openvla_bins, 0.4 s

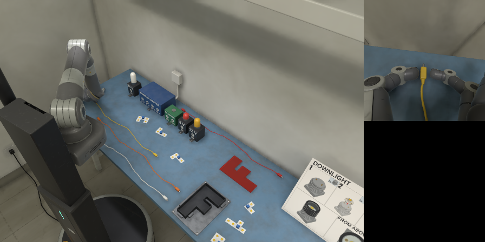R -659 -174 2028, -49 -1 87, 70 -59 39, 20, tips 0 -23 158, 30 125 157, 0 21 160, -30 125 157. Base. Camera 1324, -1 -71 -71

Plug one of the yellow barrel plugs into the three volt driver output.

128 130 131 128 128 128 35 128 128 128 128 128 128 128 128 128 128 128 128 128 128 128
